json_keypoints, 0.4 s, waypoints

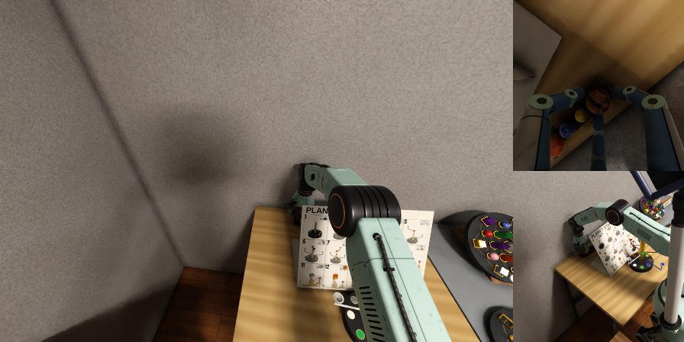R 637 91 43, -1 0 -100, 98 19 -1, 48, tips 0 -32 146, 27 16 146, -28 16 146. Base. Camera 58 221 733, 79 10 -61, 12 -99 0
{"arm": {"points": [638.9, 90.9, 163.5, 604.1, 84.6, 43.9, 670.8, 97.2, 43.1], "thumb": [0.0, -32.2, 146.4], "index": [27.4, 16.1, 146.1], "middle": [-27.7, 15.9, 146.2]}, "base": [0.0, 0.0, 0.000]}

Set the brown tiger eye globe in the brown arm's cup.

{"arm": {"points": [638.9, 90.8, 156.5, 604.3, 84.6, 36.9, 671.1, 97.2, 36.2], "index": [27.4, 16.2, 146.0], "middle": [-27.2, 16.3, 146.1]}}
